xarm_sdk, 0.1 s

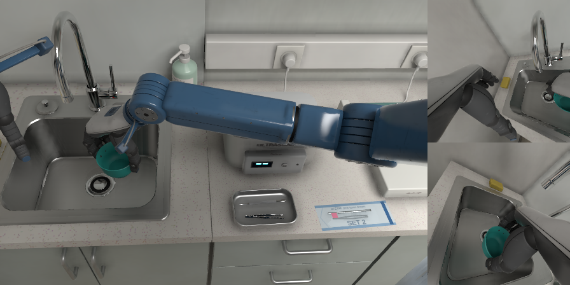R 790 -200 937, -2 0 -100, 96 29 -2, 88, tips 22 11 177, 30 120 178, 5 122 178, -17 116 173, -39 118 155. L 834 -4 1173, 0 0 -100, -100 0 0, 136, tips 21 15 175, 30 -148 177, 6 -149 178, -18 -150 173, -40 -147 146. Camera 225 90 1714, 41 -50 -76, -74 -67 4
right.set_servo_cartesian([790.0, -200.0, 936.6, -179.0, -0.4, 106.6])
right.set_gripper_position(550)
right.move_thumb(21.5, 11.4, 176.7)
right.move_index(30.0, 120.3, 177.7)
right.move_middle(5.4, 121.5, 178.0)
right.move_ring(-17.4, 115.7, 172.5)
right.move_little(-39.0, 118.1, 155.2)
left.set_servo_cartesian([833.5, -4.0, 1173.4, 180.0, 0.1, -89.9])
left.set_gripper_position(850)
left.move_thumb(21.3, 15.4, 175.3)
left.move_index(29.9, -148.5, 177.0)
left.move_middle(5.7, -149.0, 177.9)
left.move_ring(-17.8, -150.0, 172.6)
left.move_little(-39.9, -147.0, 145.9)

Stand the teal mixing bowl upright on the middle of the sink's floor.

right.set_servo_cartesian([812.7, -188.0, 888.9, -180.0, -0.3, 108.5])
right.set_gripper_position(460)
right.move_thumb(22.3, 28.0, 175.9)
right.move_index(29.7, 110.1, 177.2)
right.move_middle(5.5, 115.3, 177.1)
right.move_ring(-17.5, 116.4, 172.5)
left.set_servo_cartesian([833.7, -4.1, 1173.3, 180.0, 0.1, -89.9])
